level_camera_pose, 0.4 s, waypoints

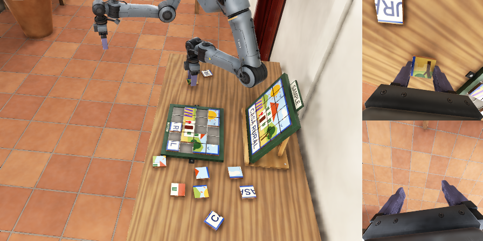R -414 932 1565, 0 100 0, 24 0 -97, 94. L 90 986 1301, 0 100 0, 23 0 -97, 54. Base. Camera 1873, 2 71 71, 100 -3 0
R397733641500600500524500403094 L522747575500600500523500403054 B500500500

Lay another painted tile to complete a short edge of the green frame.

R396733641 L506743560500600500568500427045
